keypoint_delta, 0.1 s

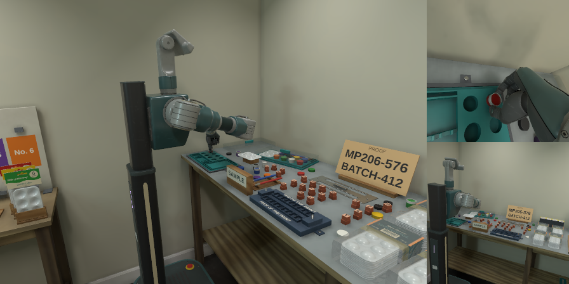R -34 457 1570, 0 100 -1, 15 1 99, 13, tips 14 27 124, 15 65 125, 6 44 66, -10 42 59, -21 40 54. Base. Camera 488, -1 25 97, 100 4 0

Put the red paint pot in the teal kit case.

R500501500499499495501499504t500499500i500501500m500500500r500499501l500500500 B500500500
